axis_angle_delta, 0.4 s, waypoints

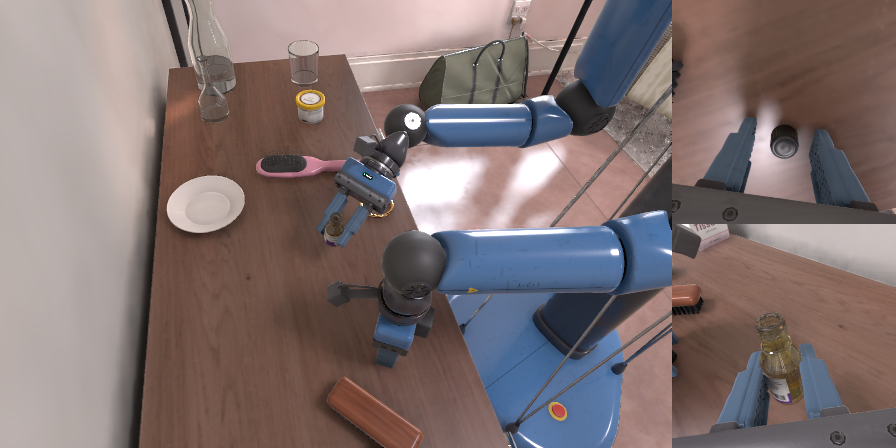R 538 -279 883, 84 29 -46, 39 -91 13, 30. L 548 -95 812, 0 0 -100, -77 -64 0, 50. Camera 780 81 1440, -36 -52 -78, -84 54 3

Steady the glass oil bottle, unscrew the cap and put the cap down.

right position: 4.9 -9.1 0.0; rotation: -0.91 0.40 -0.10 12.0; gripper: 0.0
left position: 0.2 -0.1 1.6; rotation: -0.52 -0.85 0.00 4.0
